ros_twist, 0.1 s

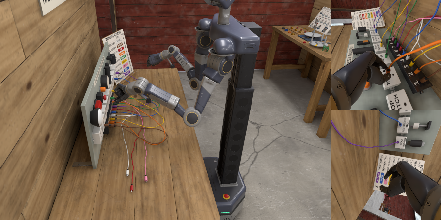R 423 -488 971, 32 -69 -64, 90 43 0, 13, tips 15 27 125, 15 66 125, 6 44 74, -10 41 66, -21 40 59. L 627 106 1002, 76 2 -65, -2 100 0, 2, tips 15 -35 124, 16 -58 126, 7 -45 62, -10 -43 56, -21 -42 51. Base. Camera 424 1415 1733, -5 -85 -52, -100 6 0

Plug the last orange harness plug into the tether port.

right_twist: {linear: {x: 0.000, y: 0.000, z: 0.000}, angular: {x: 0.00, y: 0.00, z: 0.00}}
right_gripper: {position: 0.012}
right_thumb: {thumb_x: 0.000, thumb_y: 0.000, thumb_z: 0.000}
right_index: {index_x: 0.000, index_y: 0.000, index_z: 0.000}
right_middle: {middle_x: 0.000, middle_y: 0.000, middle_z: 0.000}
right_ring: {ring_x: 0.000, ring_y: 0.000, ring_z: 0.000}
right_little: {little_x: 0.000, little_y: 0.000, little_z: 0.000}
left_twist: {linear: {x: 0.005, y: -0.007, z: 0.000}, angular: {x: 0.00, y: 0.00, z: 0.00}}
left_gripper: {position: 0.000}
left_thumb: {thumb_x: -0.005, thumb_y: 0.030, thumb_z: 0.010}
left_index: {index_x: -0.006, index_y: -0.035, index_z: 0.010}
left_middle: {middle_x: 0.000, middle_y: 0.000, middle_z: 0.000}
left_ring: {ring_x: 0.000, ring_y: 0.000, ring_z: 0.000}
left_little: {little_x: 0.000, little_y: 0.000, little_z: 0.000}
cmd_vel: {linear: {x: 0.000, y: 0.000}, angular: {z: 0.00}}
